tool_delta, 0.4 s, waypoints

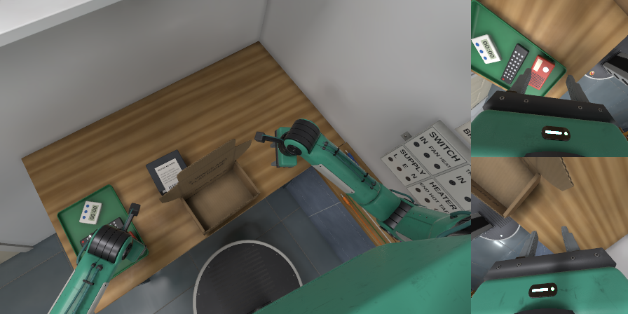R 197 827 327, -11 98 15, -4 -16 99, 50. L -236 888 58, -6 99 9, 86 9 -50, 74. Camera 1839, 8 93 35, 100 -8 0

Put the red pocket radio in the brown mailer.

R500500500500500500500 L462469529489497531500
